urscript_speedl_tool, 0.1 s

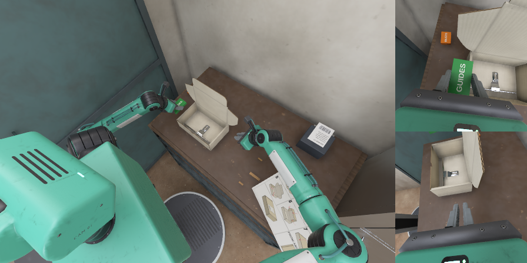R 79 851 392, -48 77 43, 67 1 74, 10. L -229 848 601, 39 82 41, 72 0 -69, 49. Base. Camera 1004, -12 88 45, 99 14 0

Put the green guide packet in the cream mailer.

speedl(in_tool([0.000, 0.000, 0.000, 0.00, 0.00, 0.00]), a=5) # right
rq_move(231) # right
speedl(in_tool([0.067, 0.192, 0.068, 0.00, 0.03, -0.02]), a=5) # left
rq_move(148) # left
set_base([0.000, 0.000, 0.00])
